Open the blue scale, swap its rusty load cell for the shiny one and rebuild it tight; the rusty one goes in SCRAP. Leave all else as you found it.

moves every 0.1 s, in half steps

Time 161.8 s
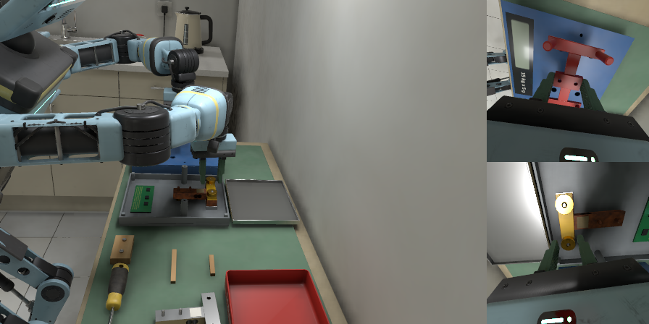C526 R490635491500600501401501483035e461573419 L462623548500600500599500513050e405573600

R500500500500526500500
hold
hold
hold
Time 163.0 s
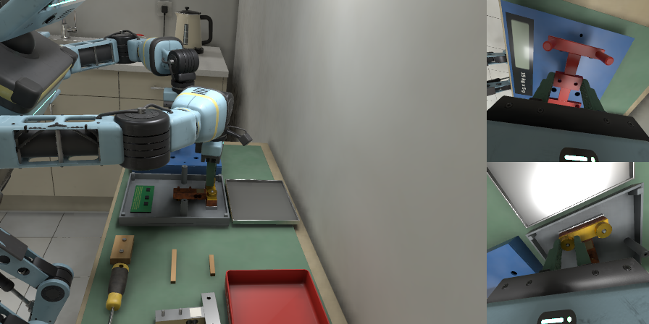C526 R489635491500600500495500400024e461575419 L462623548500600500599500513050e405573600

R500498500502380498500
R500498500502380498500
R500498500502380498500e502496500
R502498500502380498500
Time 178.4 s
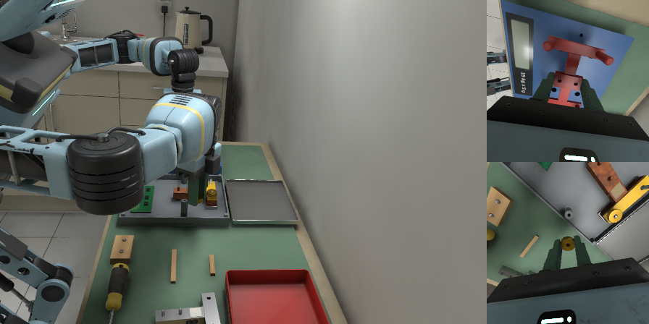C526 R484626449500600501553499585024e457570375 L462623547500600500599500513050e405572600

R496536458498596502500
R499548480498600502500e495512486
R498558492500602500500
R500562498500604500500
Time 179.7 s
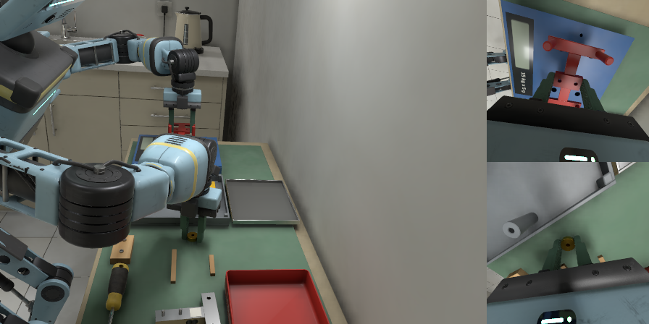C526 R483646443500600500598500481033e455579371 L462623548500600500599500513050e405572600

R500502500
hold
R500496500
R500474500
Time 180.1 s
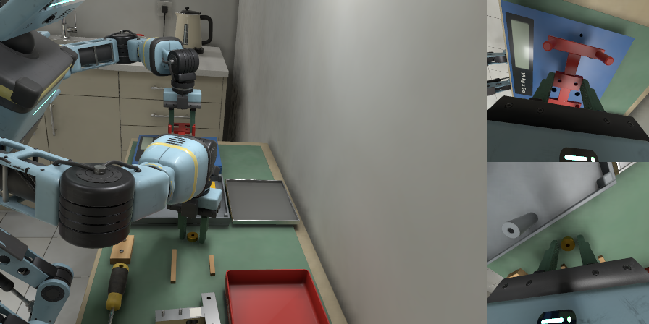C526 R483646443500600500598500481036e455580371 L462623548500600500599500513050e405572600

R500448500
R500424500
R500412502500504500500e498456498
R501422512500518500500e502458508
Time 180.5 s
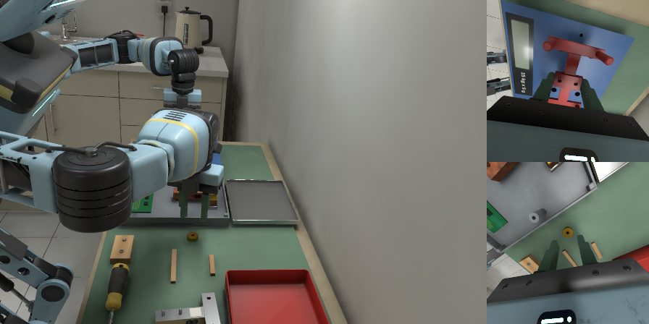C526 R483629443501600500598500479036e455573370 L462623548500600500599500513050e405573600

R505444522500540500500e507468522
R507466530500570502500e509480526
R509482532500596502500e511484533
R510494535500606502500
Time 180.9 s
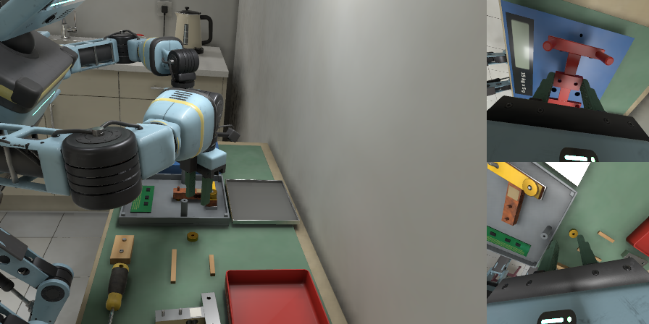C526 R485623449500600500571500429036e457567376 L462623548500600500599500513050e405572600

R512498539500610500500
R510500541500610500500
R510500543500610500500
R510500543500610500500e508488540
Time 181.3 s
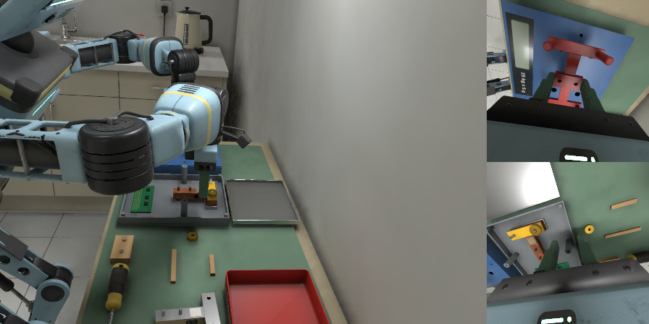C526 R487623458500600500497500400036e459566384 L462623548500600500599500513050e405572600

R512500543500612500500
R512498543500610500500
R510500543502610500500
R510500541502610502500
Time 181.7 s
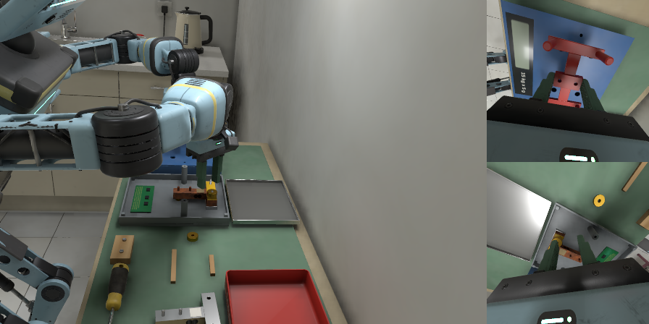C526 R489623466501600500432501427036e461565394 L462623548500600500599500513050e405573600

R510502539500608502500
R510508537500596500500
R509512532500578500500
R505510518500544500500
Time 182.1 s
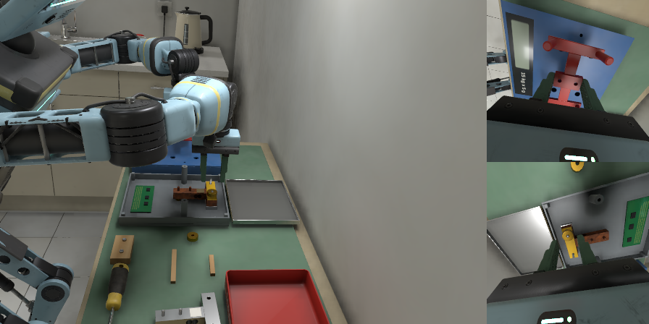C526 R491624475500600500400500493036e461565403 L462623548500600500599500513050e405573600

R502504506500516500500
R500500498
hold
R500504500
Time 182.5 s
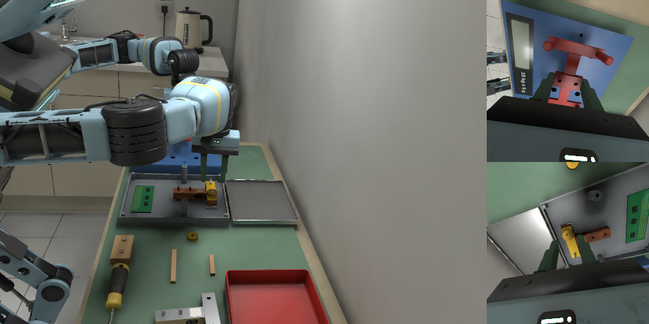C526 R492625475500600500400500496036e461565403 L462623547500600500599500513050e405573600

R500520500
R500538500
R500538500
R498530500
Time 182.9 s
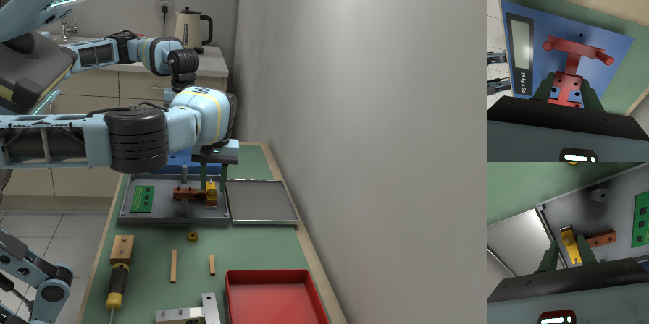C526 R492631475500600500400500495036e462568403 L462623548500600500599500513050e405573600

R498526500
R500522500e500506500
R500514500e500498502
hold
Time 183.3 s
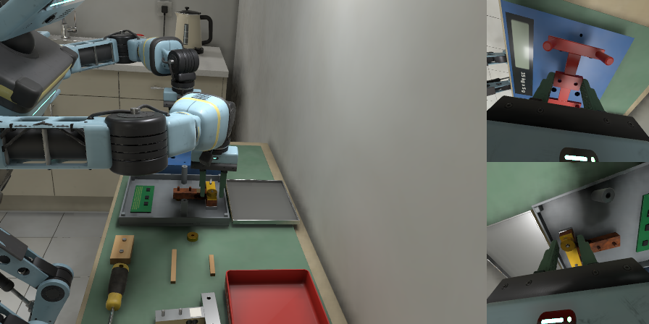C526 R491635475500600500400500495036e462569404 L462623548500600500599500513050e405572600

hold
R500500500500498500464
hold
hold
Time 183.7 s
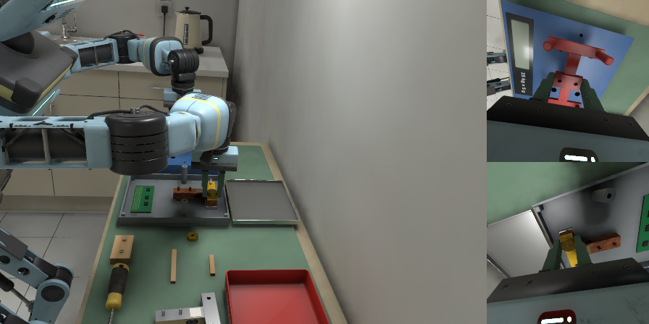C526 R492635475500600500400500495025e462569404 L462623548500600500599500513050e405572600

hold
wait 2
R500498500500454500500
R500498500500406500500
R500498500500386500500
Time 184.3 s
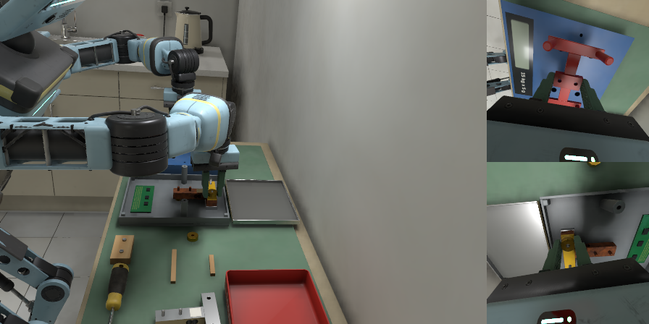C526 R492635475500600500404500472025e462570404 L462623548500600500599500513050e405572600

R500498500500384500500
R500498500500384498500
R500498500500384498500
R500498500502384498500
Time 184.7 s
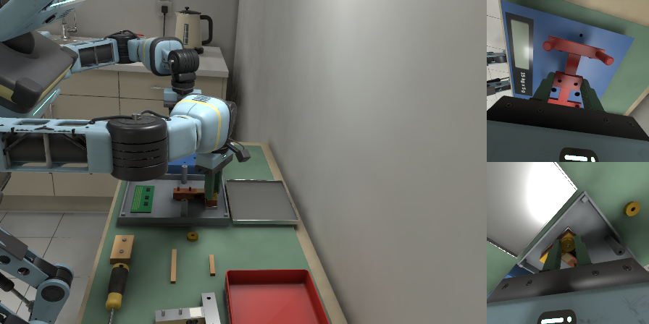C526 R492635475500600500468500405025e462572404 L462623548500600500599500513050e405572600

R500498500502382498500
R500498500502380498500e500496498
R500498500502380498500
R500498498500380500500
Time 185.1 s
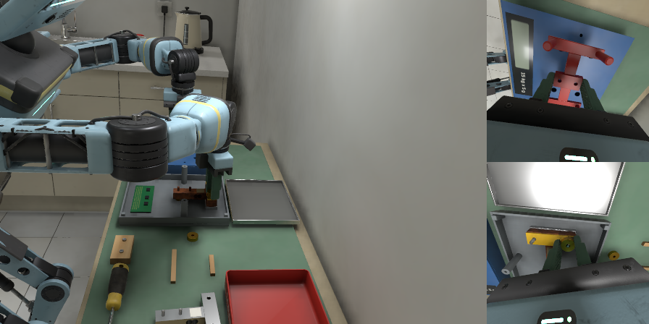C526 R492635475500600500553500415025e462572404 L462623548500600500599500513050e405572600

R500498498500380500500
R500498498500380498500
R500498498500380498500
R500498498500380498500
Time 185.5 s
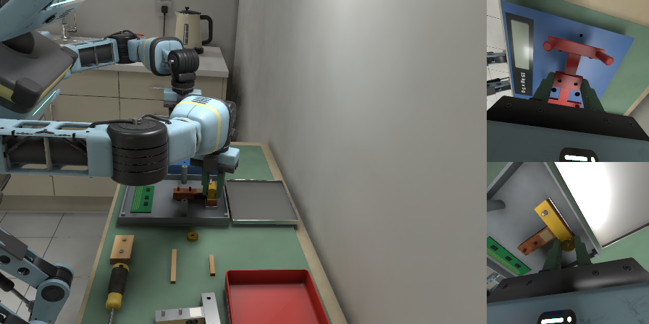C526 R491635475500600500599500488025e462574404 L462623548500600500599500513050e405572600

R500498498500380498500
R502498498500380498500
R502498498502380498500e500498496
R502498498502382498500
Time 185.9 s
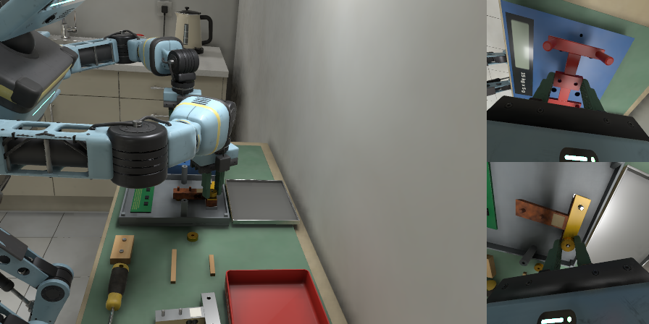C526 R491635475500600500572500570025e462574404 L462623548500600500599500513050e405573600

R502498498500380498500
R502498498500380498500
R502498498502380498500
R502498498502380498500
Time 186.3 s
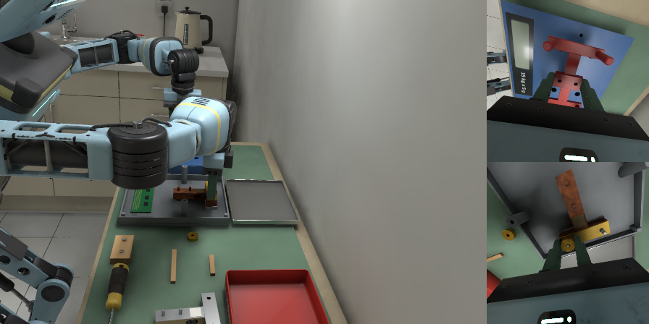C526 R491635475499600500491500600025e462575404 L462623548500600500599500513050e405573600

R502498500502382498500e500496498
R502498500502416498500
R502498500502462498511
hold
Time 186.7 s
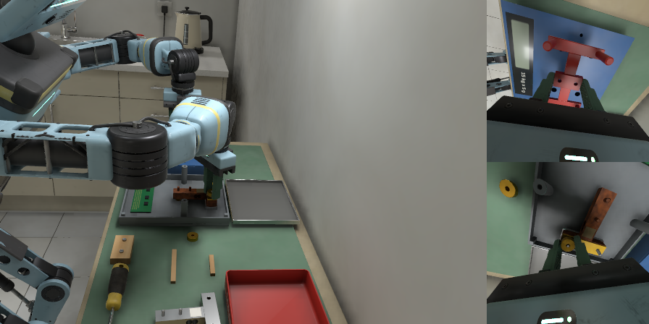C526 R491635475500600500436500577026e462575403 L462623548500600500599500513050e405573600

hold
hold
R500500500500502500500
R500500500500536502500
R500500500500584502500
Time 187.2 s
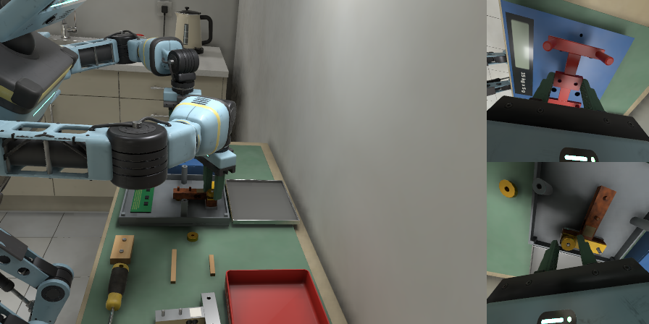C526 R492635475500600501444500583036e462575403 L462623548500600500599500513050e405573600

R500502500500612500500
R500502500500618500500
R500500500500620502500
R500500500500620502500
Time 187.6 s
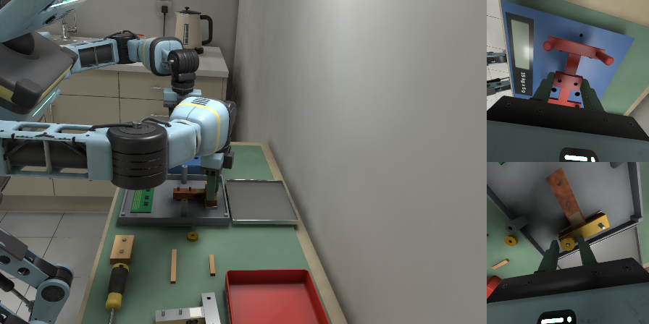C526 R492635475500600501526499597036e462575403 L462623548500600500599500513050e405573600

R500500500500620502500e500490502
R500500500500618502500
R500498500500620500500
R500500500500620500500
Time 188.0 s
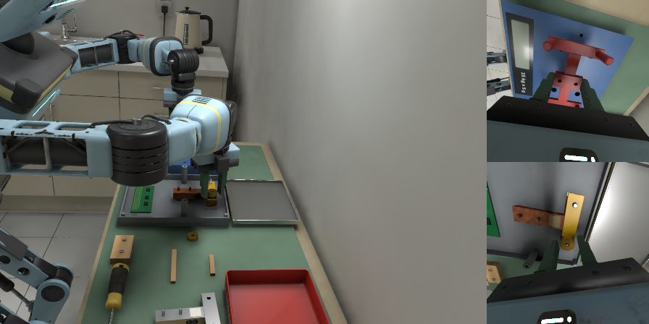C526 R492635475500600500586500551036e462574403 L462623548500600500599500513050e405573600

R500500500500620500500
R500500500500620502500
R500498500500620502500
R500498500500620502500
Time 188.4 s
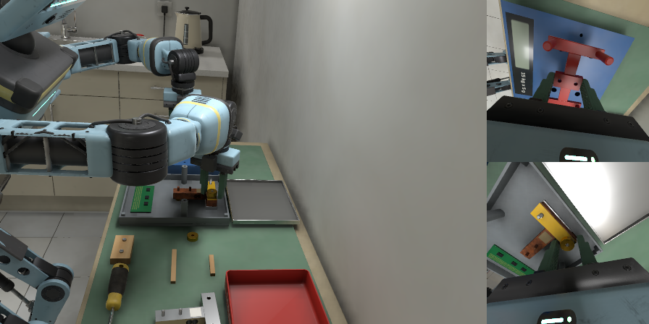C526 R492635475500600501589500455036e462573403 L462623548500600500599500513050e405573600

R500500500500620500500
R500502500500620500500e500490502
R500500500500620502500
R500498500500620502500
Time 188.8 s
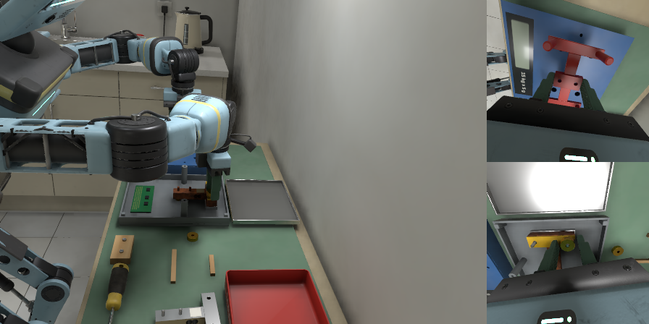C526 R492635475500600501521501402036e462572403 L462623548500600500599500513050e405572600

R498500500500620502500
R498500500500620502500
R500500500498620502500
R500500500498620502500
